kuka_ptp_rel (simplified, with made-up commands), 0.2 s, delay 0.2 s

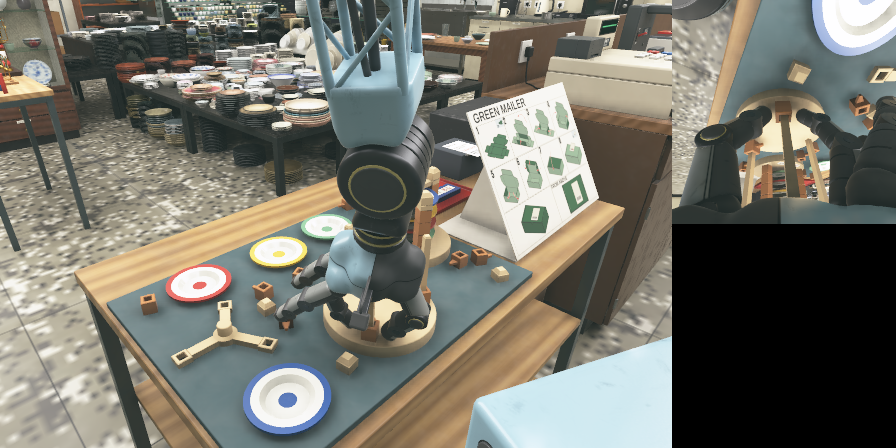R joints -47 41 -26 140 -24 -11 0, 507 134 61, 28 -9 -96, 59 80 10, 33, tips 0 -29 176, 30 119 162, 0 27 178, -30 118 163. Torso joints 535. Camera 54 342 480, 83 -29 -47, -33 -94 0

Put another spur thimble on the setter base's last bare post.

PTP_REL {A1 0.74, A2 -6.09, A3 0.60, A4 0.55, A5 -1.21, A6 5.30, A7 -0.73}
GRIP(32.3)
